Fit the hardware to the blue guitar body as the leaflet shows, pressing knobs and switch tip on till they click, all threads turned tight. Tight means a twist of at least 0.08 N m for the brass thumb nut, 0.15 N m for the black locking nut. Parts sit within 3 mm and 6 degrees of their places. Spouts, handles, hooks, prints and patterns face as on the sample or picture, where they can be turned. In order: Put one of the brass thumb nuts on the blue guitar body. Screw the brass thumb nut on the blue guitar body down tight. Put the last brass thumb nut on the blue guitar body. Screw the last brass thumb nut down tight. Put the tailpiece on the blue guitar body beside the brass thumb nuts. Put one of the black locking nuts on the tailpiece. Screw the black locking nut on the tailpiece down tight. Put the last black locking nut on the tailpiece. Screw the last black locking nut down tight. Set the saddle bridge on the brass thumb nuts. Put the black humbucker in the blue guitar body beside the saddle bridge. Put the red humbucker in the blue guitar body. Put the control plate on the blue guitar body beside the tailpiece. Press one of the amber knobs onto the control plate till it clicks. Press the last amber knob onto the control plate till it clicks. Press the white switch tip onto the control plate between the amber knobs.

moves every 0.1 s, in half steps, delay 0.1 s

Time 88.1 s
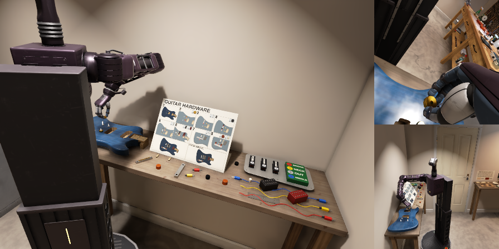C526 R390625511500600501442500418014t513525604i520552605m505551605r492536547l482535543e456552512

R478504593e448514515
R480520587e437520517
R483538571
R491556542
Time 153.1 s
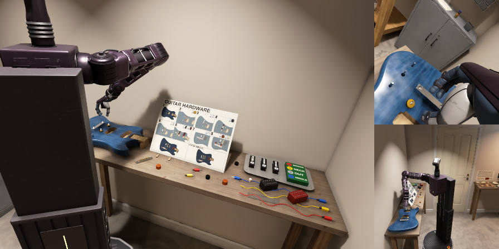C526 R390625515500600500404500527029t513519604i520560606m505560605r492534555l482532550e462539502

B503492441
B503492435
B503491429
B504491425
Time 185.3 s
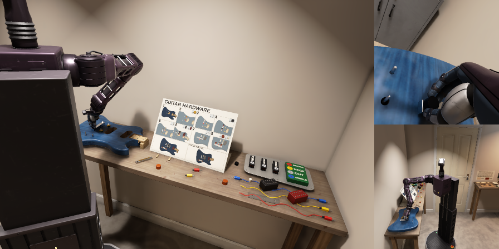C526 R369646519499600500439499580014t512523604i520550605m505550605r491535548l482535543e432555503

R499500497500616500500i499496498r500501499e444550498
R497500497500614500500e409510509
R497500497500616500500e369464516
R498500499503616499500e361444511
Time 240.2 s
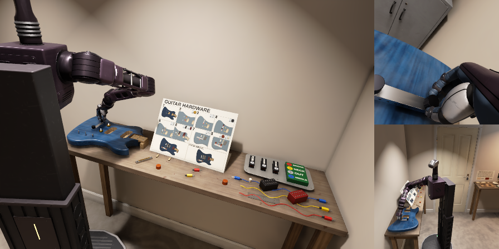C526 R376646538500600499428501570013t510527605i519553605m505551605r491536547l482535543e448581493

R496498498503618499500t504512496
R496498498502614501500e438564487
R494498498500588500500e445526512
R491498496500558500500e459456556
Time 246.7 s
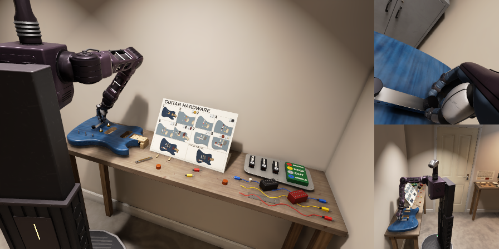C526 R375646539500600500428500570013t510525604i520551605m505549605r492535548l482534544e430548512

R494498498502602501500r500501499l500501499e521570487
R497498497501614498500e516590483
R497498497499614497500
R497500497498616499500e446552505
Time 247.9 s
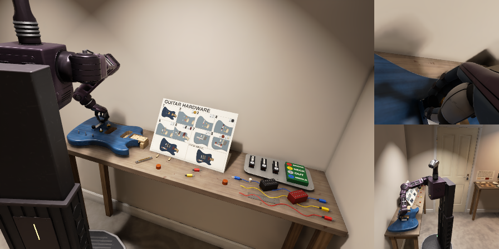C526 R376646538500600500593499538015t510524605i520553605m505551606r492536547l482534543e401558514

Rt501494500i500507500m500508500r500499501l500500501
Rt501493500i500507500m500510499r499499503
Rt501497500m500507499l501499504
Rt501499500m500503500r500499506
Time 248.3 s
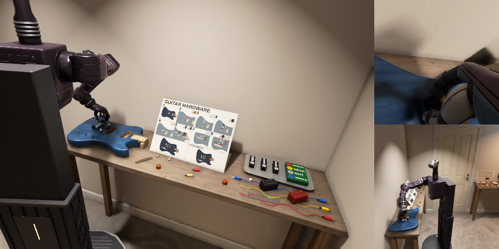C526 R375646538501600500593499537029t511518605i520559605m505559605r492534549l481534544e400558514

Rl501498503
Rm500499500l500499502
Rl500499502
Rr499500501
hold
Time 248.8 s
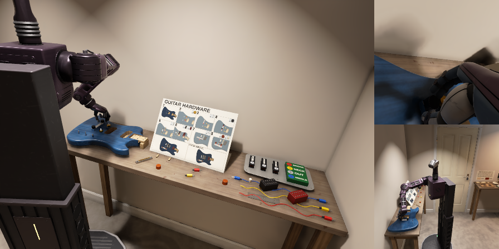C526 R375646538500600500593500538030t512518605i520560605m505560605r491533555l482532549e400558514

Rl500500501
Rr500500501
Rl500501501
R501500498
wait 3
R498498499500456500500
R499500497500412500500
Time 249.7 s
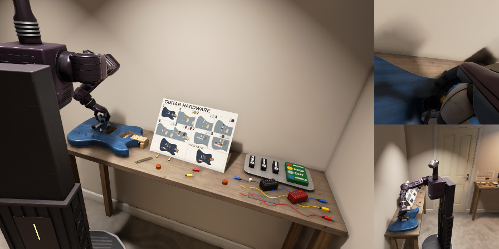C526 R375646538500600500592500539030t512518605i520560605m505560605r492533556l482533550e401557514

R502498496500386500500e572486504
R500500496499386502500e604516496
R498498499499386502500e611518490
R498500499500384500500e614516481
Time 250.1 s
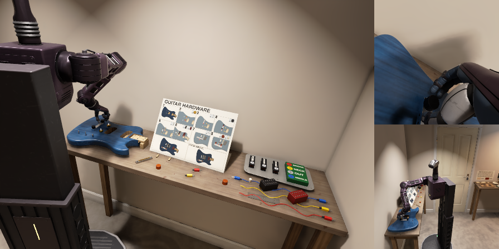C526 R375646538500600499542501591030t512518605i520560605m505560605r492533556l482533550e418557514

R498498499502384501500e608508476
R498498499502384501500
R498498499502382501500
R498498499500384500500
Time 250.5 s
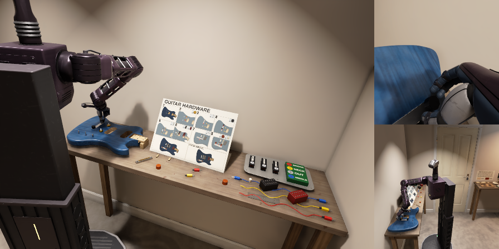C526 R375646538500600500465500594030t512518605i520560605m505560605r492533556l482533550e434555510

R498498499500384500500
R499498502500386500500
R500498500500384500500
R498498499500386500500
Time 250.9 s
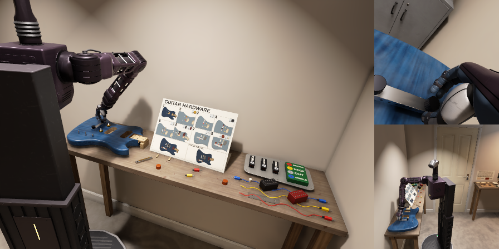C526 R375646538500600501409500542030t512518605i520560605m505560605r492533556l482533550e432550511

R496498498499384502500
R497498497498384499500e476564501
R499498497498384499500e474584495
R510502498500392496500
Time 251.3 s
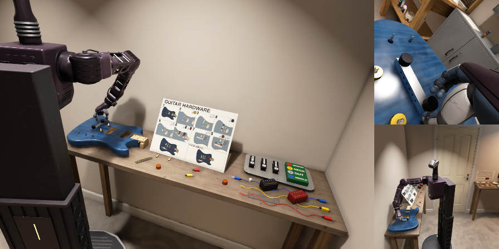C526 R374646538498600501403498474030t512518605i520560605m505560605r492533556l482533550e426554512

R503500497499428497500
R495498496
hold
Rt500506500i500496500m500496500
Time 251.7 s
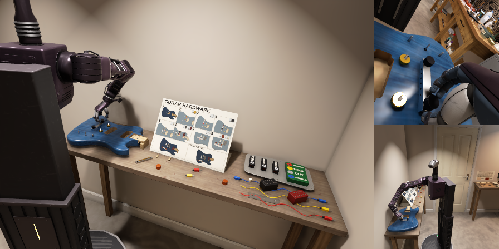C526 R375646538500600500428500430030t512518605i520560605m505560605r492533556l482533550e419563512

R499498497500500500500
Ri500496500m500496500
Rt500505500i500496500m500495500
Rt500504500i500496500
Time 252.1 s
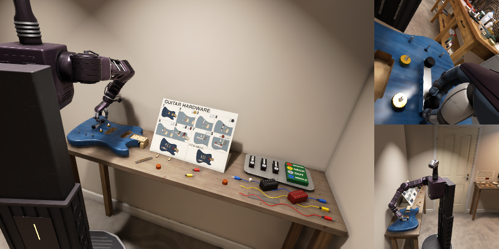C526 R375646538500600500428500430020t512523605i520556605m505556605r492533556l482533550e419563512

Rt500500499i500495500m500495500
Rt500499499i500495500m500499500
Ri500495500m500501500
Rm500501500
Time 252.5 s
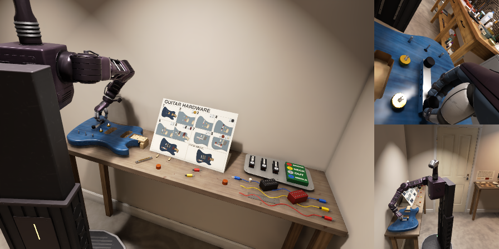C526 R375646538500600500428500430017t512523604i520550606m505553605r492533556l482533550e419563512

Rt501505499i499499499m500497499r500500499
Rt501508499i499498499m500495499r500500498l501500498
Rt501506499i499499499m500496499r500500497
R498498499500508500500i499497499
R498500499500544500500t500506499r500500498l500500498
R498500499501584498500t500508498i499496499m500496498r500500498
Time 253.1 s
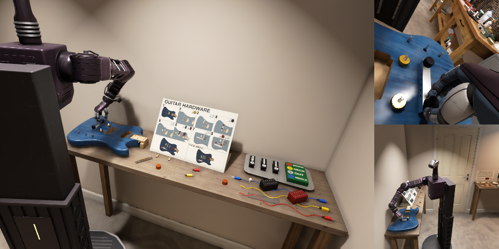C526 R375646538500600500422500438015t513524604i520551605m505552605r492533553l482533548e421563512

R498498499502608501500r500500498l500500498
R498498499502616501500r500500498l501501498
R496498498502616501500t501509497i499495498m499495498r500500498
R496498500499616502500t502510497m499494498r500500498l500501498
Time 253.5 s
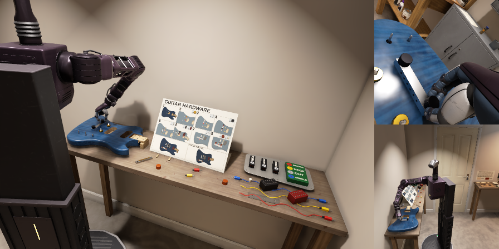C526 R375646538500600500400500508014t511525604i520551605m505552605r492533550l483534545e433554510

R496498500501616503500i499495498r500501498e481452509
R497498501502618501500t503511497e484478506
R499498502501616498500t503512497r500501499l500501499e501520498
R498498499501614498500e521564487
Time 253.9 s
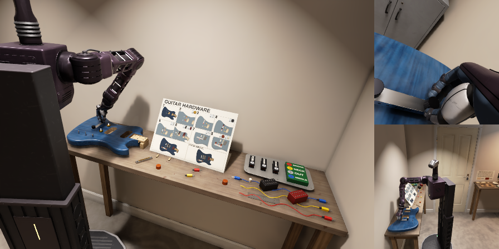C526 R375646538499600500428499569014t511524604i519550605m505551605r492534549l482534544e431549511

R498498499501616498500e521590481
R501500498498616499500r500501499
R501498498498616499500e454558502
R499500497500618500500e421522517
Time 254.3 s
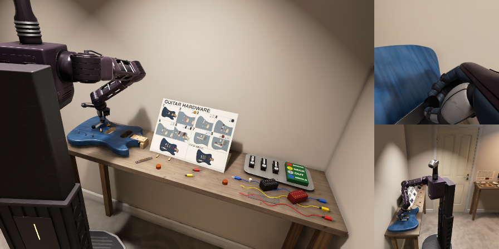C526 R375646538499600499507501600013t513525604i520551605m505551605r492535548l482535543e431565509

R496500498501616498500e389486527
R498500499501614498500e374456527
R498498499501616498500e373452518
R499498497501610498500t501507498i499495499m500496498r500501499e396468506
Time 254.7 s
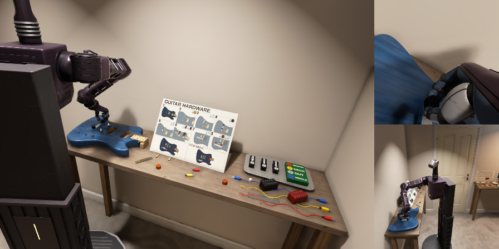C526 R375646538500600500575501566013t513526604i520551605m505551605r492535547l482535543e409559514

R499498497501574498500t500503500i500498500m500499500r500501500
R499498497500532500500t500499500i500501500m500501500r500499500e472494499
Rt500497500i500503500m500503500r500499500
Rt501495500i500505500m500505500
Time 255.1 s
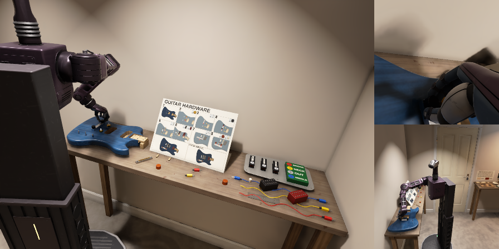C526 R375646538500600500593500537017t512524604i520553605m505553605r492535547l482535543e400557514

Rt501493500i500508500m500508500r500500503l500498502
Rt500496500m500506500r500499503l501498503
Ri500504500r500499506l500498505
R500498500500492500500i500501500
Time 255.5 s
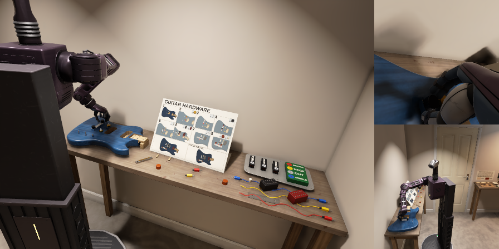C526 R375646538500600500593500538029t513518604i520560605m505560605r492534551l482533546e401557514

R500498500500456500500m501500500l500500503
R500500500500416500500r500500502e533478505
R499500497500392500500l501500501e568496503
R498500495500386500500r500500502l500500501e604516496
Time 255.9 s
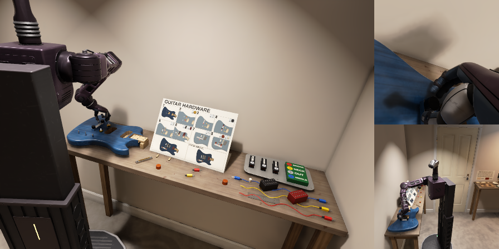C526 R375646539500600500566500575030t512518604i520560605m506560605r492534554l482533549e407555515

R499498497500386500500l500500501e606518491
R499500497500384500500e610518481
R498498499502384501500e606512475
R498498499501384503500
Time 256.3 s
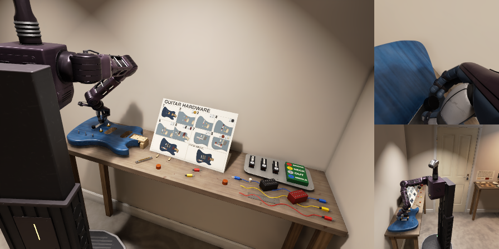C526 R375646538501600500494501600030t512518604i520560605m506560605r492534556l482533550e428558511

R498498499501384503500
R498500499500384500500e523460497
R498500499500384500500
R498498499500386500500
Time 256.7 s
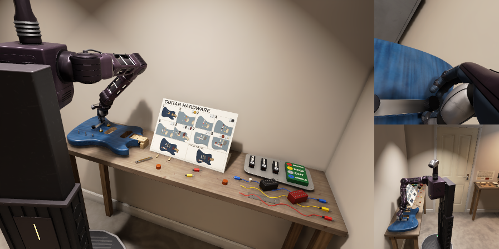C526 R375646538500600500425500566030t512518604i520560605m506560605r492534556l482533550e434552510

R498498499500384500500
R496498498500384500500
R496498498500386500500e472534505
R497498497498386499500e476564501
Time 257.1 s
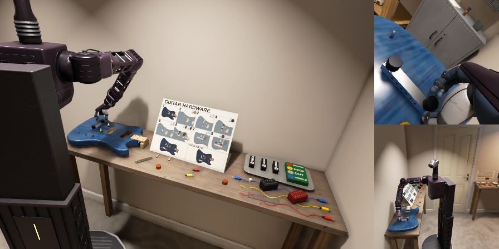C526 R375646539500600501400500504030t512518604i520560605m506560605r492534556l482533550e430550512

R504500495499384497500e463574500
R504500495499392497500
R500500496498428499500
R495498496
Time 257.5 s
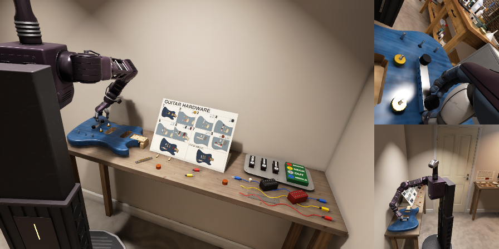C526 R376646538500600501424500435030t512518604i520560605m506560605r492534556l482533550e423562512

hold
Rt500505500i500495500m500495500
hold
Ri500494500m500495500
